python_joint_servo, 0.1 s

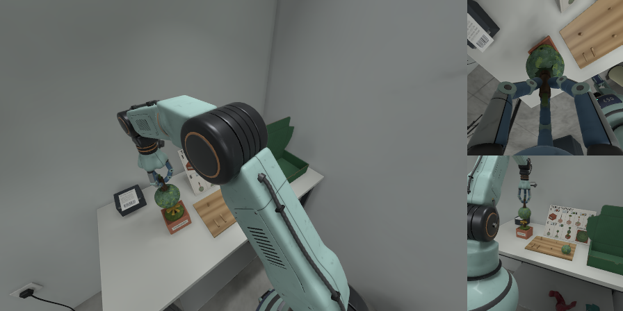R joints -16 28 73 -2 72 170, 543 153 295, 0 1 -100, -90 -44 -1, 11, tips 0 -14 145, 12 7 145, -12 7 145. Torso joints 283. Base. Camera 43 161 747, 64 -45 -62, -57 -82 0
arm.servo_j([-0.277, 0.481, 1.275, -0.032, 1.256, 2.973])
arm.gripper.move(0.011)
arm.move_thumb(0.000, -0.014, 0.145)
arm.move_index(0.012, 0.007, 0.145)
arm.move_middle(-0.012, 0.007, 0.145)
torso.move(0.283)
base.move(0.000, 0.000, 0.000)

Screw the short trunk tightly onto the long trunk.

arm.servo_j([-0.279, 0.492, 1.272, -0.038, 1.256, 2.937])
arm.gripper.move(0.010)
arm.move_thumb(0.000, -0.015, 0.145)
arm.move_index(0.013, 0.007, 0.146)
arm.move_middle(-0.013, 0.008, 0.146)
